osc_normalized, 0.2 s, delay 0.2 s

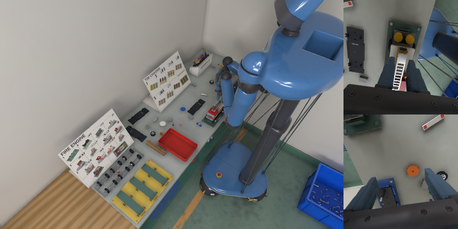R 380 -216 117, 0 0 -100, 100 -1 0, 94. L 302 -37 145, 0 0 -100, -100 1 0, 26. Base. Camera -128 1117 1444, 38 -50 -78, -80 -61 0

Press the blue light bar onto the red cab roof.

[0.000, 0.000, 0.000, 0.000, 0.000, 0.000, -1.00, 0.060, 0.275, -0.054, -0.004, 0.001, -0.023, -0.08, 0.000, 0.000, 0.000]
